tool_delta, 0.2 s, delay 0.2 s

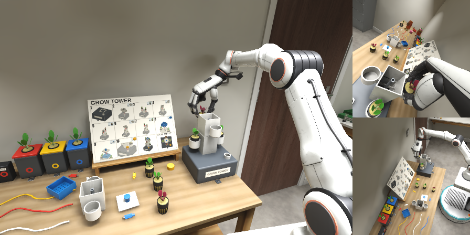R 146 350 884, 0 100 0, -99 0 -16, 38, tips 21 36 176, 33 96 178, 9 95 177, -14 60 80, -31 59 72. Base. Camera 616, 1 39 92, 100 -3 0

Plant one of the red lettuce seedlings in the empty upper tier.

R500500497500500500503t500498500i500502500m500502500r500500500l501500500 B500500500
